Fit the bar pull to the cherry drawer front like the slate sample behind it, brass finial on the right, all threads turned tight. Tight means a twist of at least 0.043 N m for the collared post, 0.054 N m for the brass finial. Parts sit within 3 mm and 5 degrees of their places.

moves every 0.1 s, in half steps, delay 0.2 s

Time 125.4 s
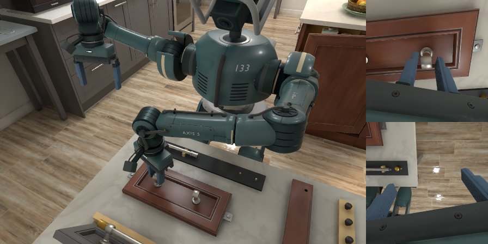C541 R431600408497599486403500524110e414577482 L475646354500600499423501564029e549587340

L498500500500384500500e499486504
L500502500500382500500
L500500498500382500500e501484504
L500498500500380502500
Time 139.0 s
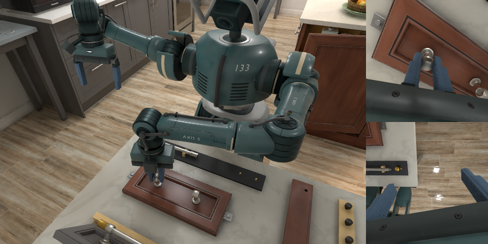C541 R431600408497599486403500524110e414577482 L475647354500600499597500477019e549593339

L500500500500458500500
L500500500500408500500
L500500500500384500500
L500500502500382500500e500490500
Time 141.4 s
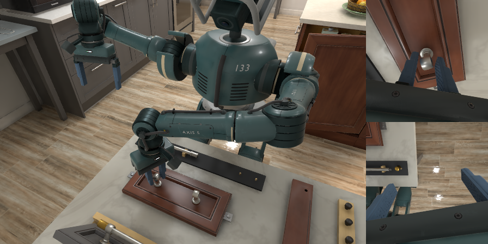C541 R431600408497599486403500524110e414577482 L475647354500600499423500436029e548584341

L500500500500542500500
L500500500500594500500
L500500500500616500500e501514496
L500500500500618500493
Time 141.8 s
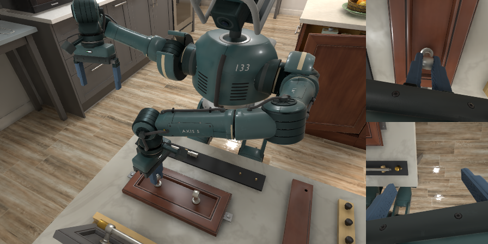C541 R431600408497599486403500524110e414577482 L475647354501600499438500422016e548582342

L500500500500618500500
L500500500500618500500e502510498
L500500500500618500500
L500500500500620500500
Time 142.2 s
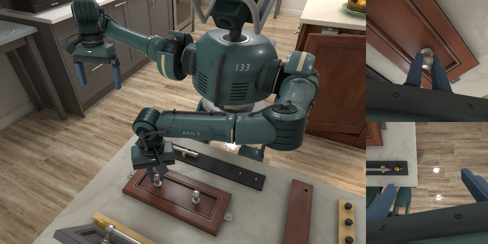C541 R431600408497599486403500524110e414577482 L475647354500600499401500484016e549586341

L500500500500618500500e500508498
L500500500500618500500
L500500500500618500500
L500500500500618500500e500510498
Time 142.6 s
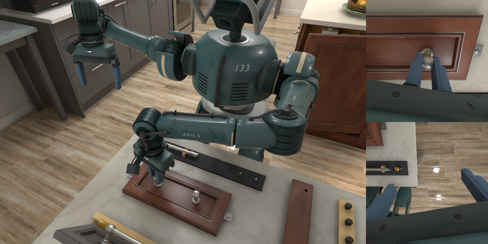C541 R431600408497599486403500524110e414577482 L475647354500600499423501564016e549588340

L500500500500620500500
L500500500500620500500e498502500
L500500500500618500500
L500500500500620500500
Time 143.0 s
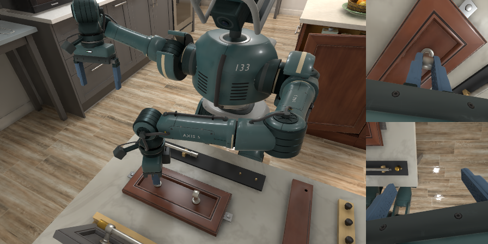C541 R431600408497599486403500524110e414576482 L475647354500600499509501600016e549590340

L500500500500620500500
L500500500500618500500e498502500
L500500500500618500500
L502500500500620500500
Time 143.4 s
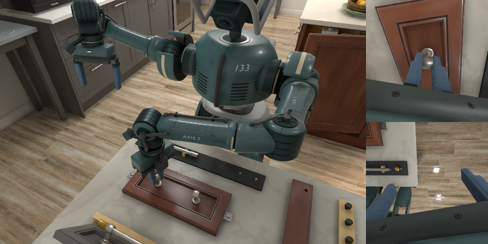C541 R431600408497599486403500524110e414577482 L475647354500600499581501558016e549592339

L502500500500618500500
L502500500500612500513e498500500
L502500500500572500500
L500500500500528500500
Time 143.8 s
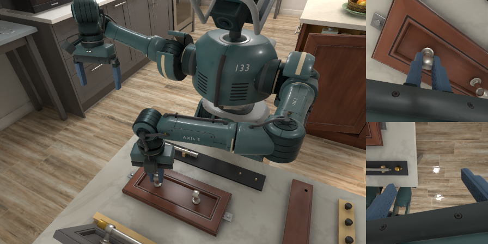C541 R431600408497599486403500524110e414577482 L475647354500600499597500477016e549593339

L500500500500506500500
hold
hold
L500500500500456500500
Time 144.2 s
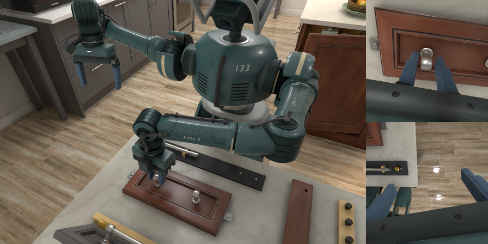C541 R431600408497599486403500524110e414577482 L475647354500600499585499447029e549593339

L500500500500410500500
L500500500500390500500
L500500500500390500500e500492500
L500500500500390500500
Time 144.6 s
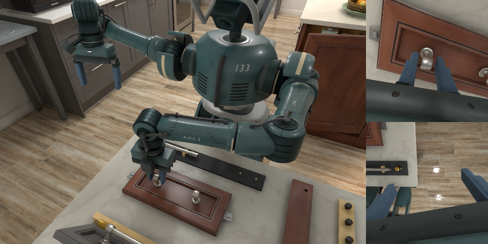C541 R431600408497599486403500524110e414577482 L475647354500600499597500475029e549593339

L500500500500392500500
L500502502500392500500e498492502
L500500500500392500500
L498498502500392500500
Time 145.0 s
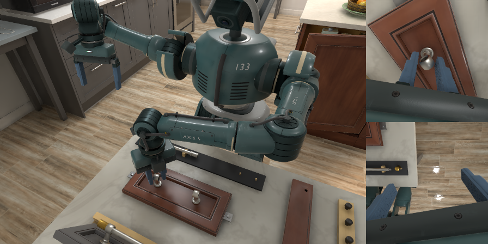C541 R431600408497599486403500524110e414576482 L475647354500600499591501542029e549592339

L500498500500390500500e496488503
L500500500500392500500
L500500500500394500500
L500502500500392500500
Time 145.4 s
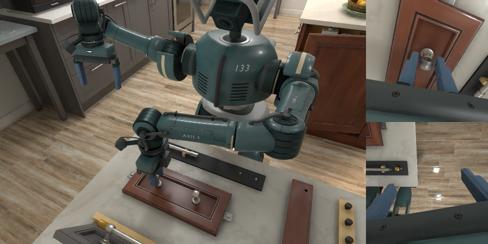C541 R431600408497599486403500524110e414577482 L475647354500600499524501597029e549590340

L500500500500392500500e498490502
L498500500500392500500
L498500500500398500480
L500500500500434500500
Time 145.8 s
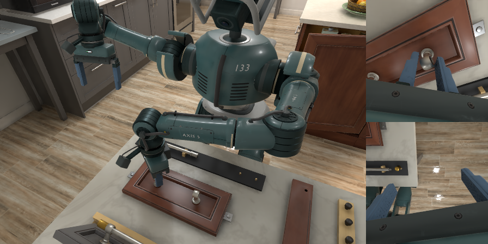C541 R431600408497599486403500524110e414577482 L475647354501600499449502586029e549588340

L500500500500482500500
L500500502500544502500e500496500
L500500500500594500500
L500500500500620500500
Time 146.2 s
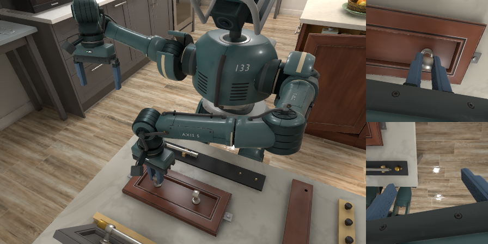C541 R431600408497599486403500524110e414577482 L475647354501600499415501553016e548588340

L500500500500622500500
L500500500500620500500e504508497
L502500500500620500500
L502500500500622500500e498500500
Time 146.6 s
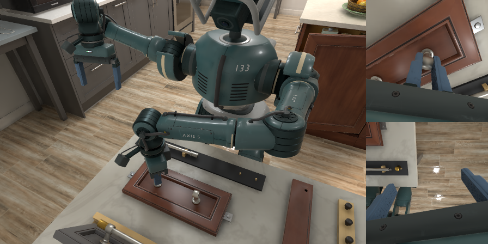C541 R431600408497599486403500524110e414577482 L475647354500600499476501597016e549590340

L502500500500622498500
L502500500500618500500
L502500500500620500500
L502500500500620500500e502504498
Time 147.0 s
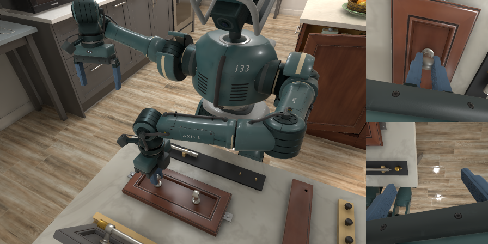C541 R431600408497599486403500524110e414577482 L475647354500600499558501581016e549590340

L502500500500622500500
L502500500500622500500
L502500500500614500500
L502500500500572500500e502500500
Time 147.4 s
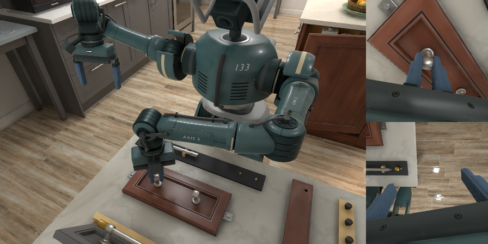C541 R431600408497599486403500524110e414576482 L475647354500600499600500508016e549592339

L502500500500528500500
hold
hold
R506508499503508495460 L502500500500500500514
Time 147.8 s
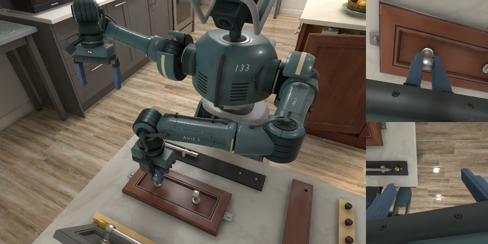C541 R431600408497599486403500524110e414577482 L475647354500600499590500456016e549593339

R512520498504516489460 L502498500
R521538494507530479460 L500490498
R529552493511542470460 L500478500
R535560490512550464460 L505466505502492502500
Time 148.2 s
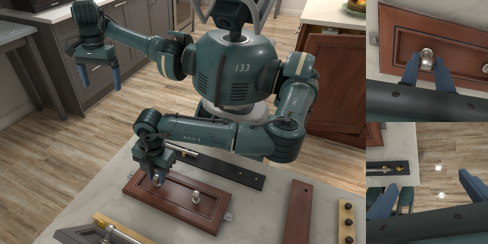C541 R432602408500599488404503529098e414577481 L475647354500600499590500455029e549593339

R537564490514552461460 L514462514507480507500
R539564489516554461461 L533470529517454515500
R538564488518554463500 L550480544528430524500e595510460
R538562488522552464500 L561488551535416529500
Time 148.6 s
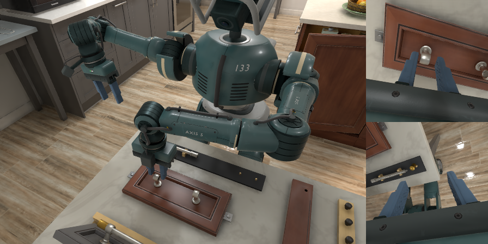C541 R439614406521597493423521560062e412581481 L476641355498600501592503461030e551591338

R537564490528550463500 L564492554539410530500
R537562490533548464500e491526485 L564502556549412524500
R537562490535546464500 L564512556558414519500
R533558490533544466500 L561520553563420516500
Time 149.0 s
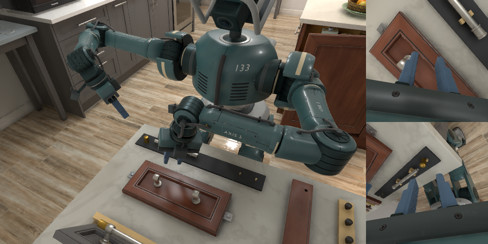C541 R447627404545589496458525587032e411586480 L488638365473595515595524519030e574594331

R531552489530540471500 L559522551563426516500e626552515
R523540492525530478500e496518490 L550518542553440512500e605540521
R515526493515520483500 L536512531540456508500
R506514497507510491500 L517506515521476503500
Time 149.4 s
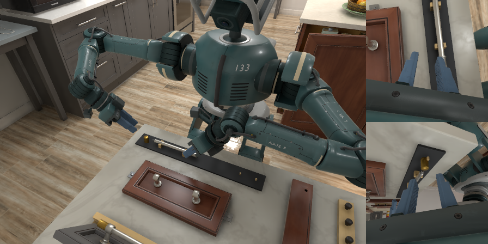C541 R454640402565576499493508599032e410590477 L501641376446579530563514576030e600606331

R502504500 L507502503508492501500
hold
hold
hold
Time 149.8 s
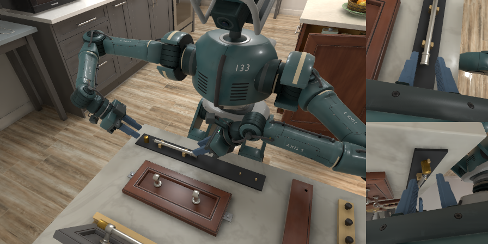C541 R456643401571571498503500600032e409592476 L506643381437571532545500589030e610610334

hold
R506508501500520500500 L496508503
R511516504500540500500 L495518505
R515522504500546500500 L493526507498500500500
R516524501500540500500 L491530508
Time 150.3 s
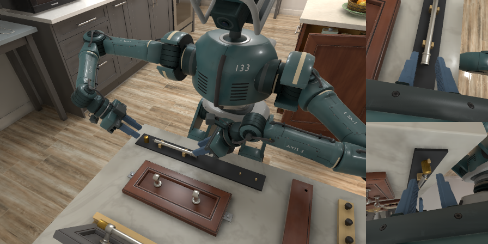C541 R457644401570571495507500600032e409593478 L506643380437571532545500589030e610610334

R518524497500524500500 L490530504
R515522495 L494528503
R513520494 L496522503
R512516496500500500477 L496514501500500500479
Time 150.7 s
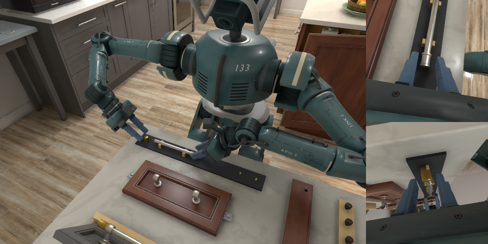C541 R460649401566571476534500594032e412598488 L504649382437571531545501589030e608614334

L498508500
hold
hold
hold
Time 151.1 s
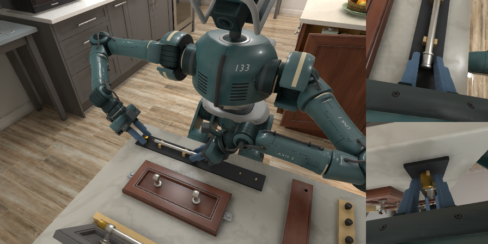C541 R462652400566571475535500594022e412598486 L503652382437571532545501589020e607616334

hold
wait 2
R500488498 L500492500
R499478496504504499500 L502482498
R498468486521524492500 L510470488
